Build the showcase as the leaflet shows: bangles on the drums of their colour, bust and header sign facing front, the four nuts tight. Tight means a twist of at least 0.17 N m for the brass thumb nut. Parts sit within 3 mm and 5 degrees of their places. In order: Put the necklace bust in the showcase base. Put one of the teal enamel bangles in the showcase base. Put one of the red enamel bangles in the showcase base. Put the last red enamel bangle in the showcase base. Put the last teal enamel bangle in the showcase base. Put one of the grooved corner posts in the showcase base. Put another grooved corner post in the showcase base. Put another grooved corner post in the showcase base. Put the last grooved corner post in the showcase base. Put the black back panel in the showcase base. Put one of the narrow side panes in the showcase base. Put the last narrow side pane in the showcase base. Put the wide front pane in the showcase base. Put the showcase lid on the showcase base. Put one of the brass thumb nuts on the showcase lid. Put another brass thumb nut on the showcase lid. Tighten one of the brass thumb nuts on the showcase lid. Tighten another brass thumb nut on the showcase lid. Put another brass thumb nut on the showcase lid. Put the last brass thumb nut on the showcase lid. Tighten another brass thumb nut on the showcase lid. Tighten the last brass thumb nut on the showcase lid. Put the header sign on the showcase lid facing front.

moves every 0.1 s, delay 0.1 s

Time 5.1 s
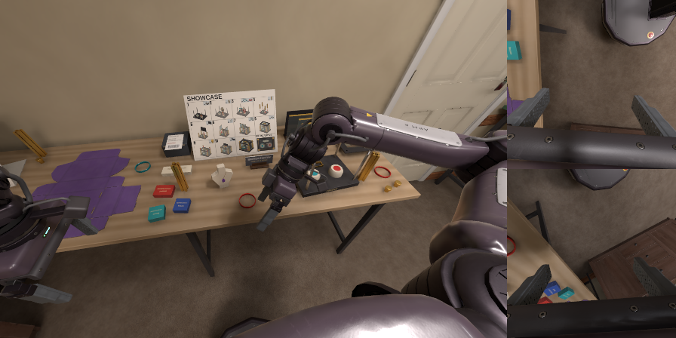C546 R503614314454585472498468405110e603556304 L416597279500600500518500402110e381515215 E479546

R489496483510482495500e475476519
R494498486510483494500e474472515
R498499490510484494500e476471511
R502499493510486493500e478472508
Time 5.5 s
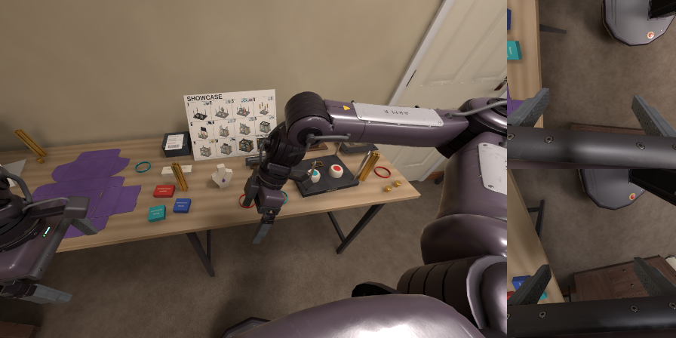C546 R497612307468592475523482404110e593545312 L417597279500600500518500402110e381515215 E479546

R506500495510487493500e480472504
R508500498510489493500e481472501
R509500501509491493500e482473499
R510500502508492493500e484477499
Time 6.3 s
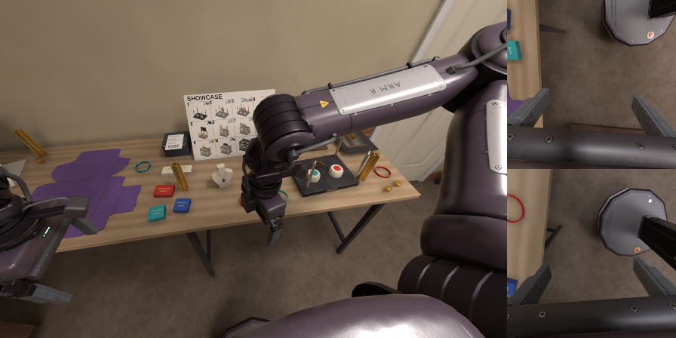C546 R503612307494600494550498413110e579523313 L417597279500600500518500402110e381515215 E479546

R507498502503498496500e493491498
R505499502502498497500e495494499
Re497497500
hold
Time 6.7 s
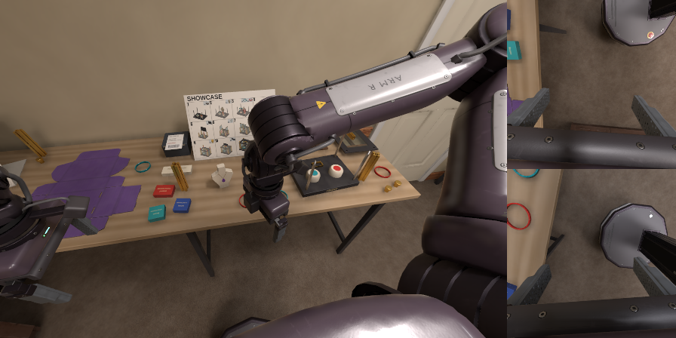C546 R506612309500600499553499415110e576518312 L417597279500600500518500402110e381515215 E479546

hold
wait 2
R501499498
hold
R501499498
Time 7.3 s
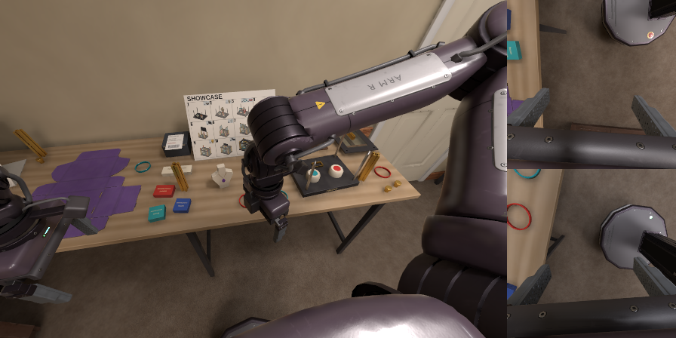C546 R506612309500600500553500415110e576518311 L417597279500600500518500402110e381515215 E479546

hold
hold
L495503502500494500478
L488508505500488500500
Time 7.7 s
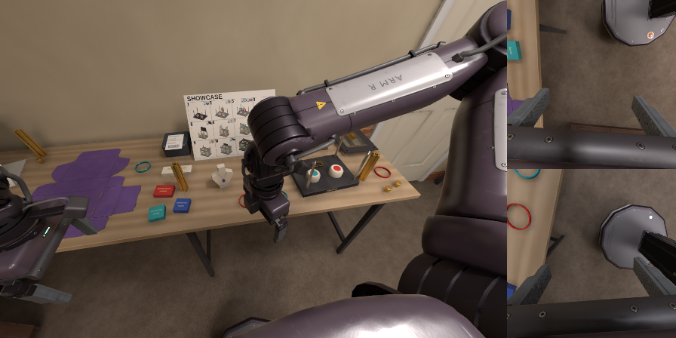C546 R506612309500600500553500415110e576518311 L416598280500600500519500402110e381515215 E479546

L480514508500481500500
L473519512500473500500e497507507
L466524516500466500500
L461528518500461501500
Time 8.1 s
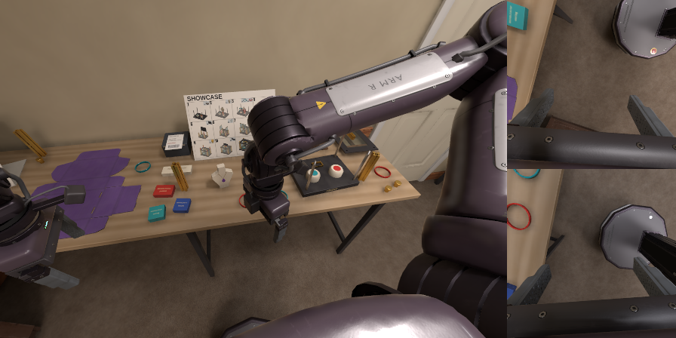C546 R506612309500600500553500415110e576518311 L406605285501600500551499414092e379518217 E479546

L458530519500458501500
L456531520500456501500e493521518
L456531521501456501500e493524519
L457531521501457501500e494526520
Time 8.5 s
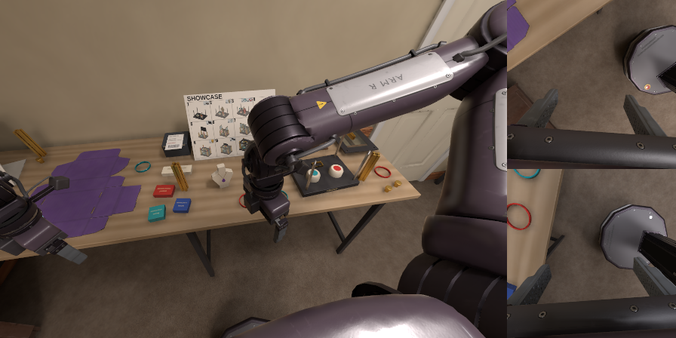C546 R506612308500600500553500415110e576518311 L387618294501600499593499462088e377525223 E479546

L458530520501458501500
L460529519500459501500
L466524517501465501500e501521523
L473519514501472501500e501522519
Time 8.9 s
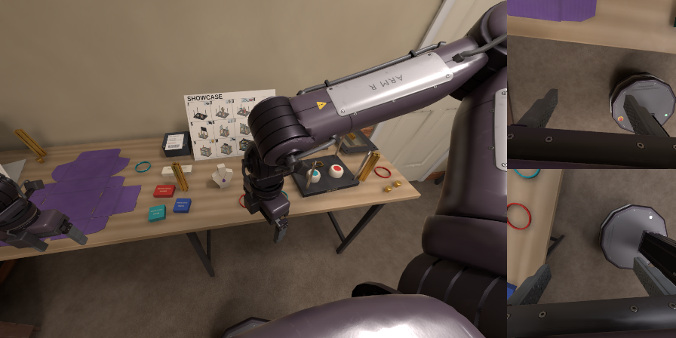C546 R506612308500600500553500415110e577518311 L369632302500600499597500524088e376535232 E479546

L481513509501479500500e503513517
R502499499 L488509506501485500500e504507515
L492504504501491501500e503505511
L497502502500496501500e502506508
